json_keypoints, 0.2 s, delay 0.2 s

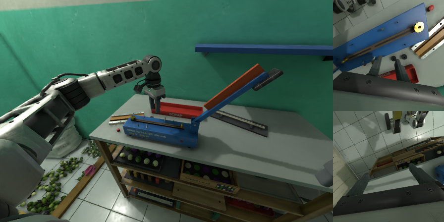R 319 -250 220, 0 0 -100, 0 100 0, 110. L 530 262 130, 0 0 -100, 48 88 0, 36. Base. Camera 122 34 428, 77 32 -56, 38 -93 0
{"right": {"points": [318.3, -250.5, 340.2, 318.8, -315.3, 220.1, 318.5, -185.3, 220.3]}, "left": {"points": [529.8, 262.7, 249.6, 543.5, 287.0, 129.6, 516.4, 237.8, 129.7]}, "base": [0.0, 0.0, 0.000]}

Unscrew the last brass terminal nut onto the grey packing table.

{"right": {"points": [318.2, -250.5, 340.2, 318.8, -315.4, 220.2, 318.5, -185.4, 220.3]}, "left": {"points": [488.6, 333.0, 253.4, 516.0, 340.2, 133.5, 461.5, 326.3, 133.4]}}
